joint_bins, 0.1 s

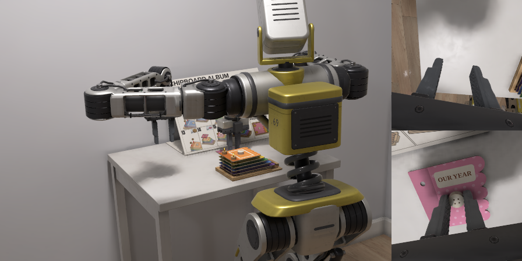R joints 93 8 -114 76 -81 67 -123, 475 -5 16, 0 1 -100, 15 -99 -1, 20. L joints 98 78 -93 130 -85 93 -128, 324 297 144, 1 0 -100, 0 -100 0, 40. Torso joints 330. Base. Camera -1269 672 653, 92 -28 -29, -31 -95 -5

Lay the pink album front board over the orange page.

131 129 130 130 130 131 128 0 128 128 128 128 128 128 128 93 128 128 128 128
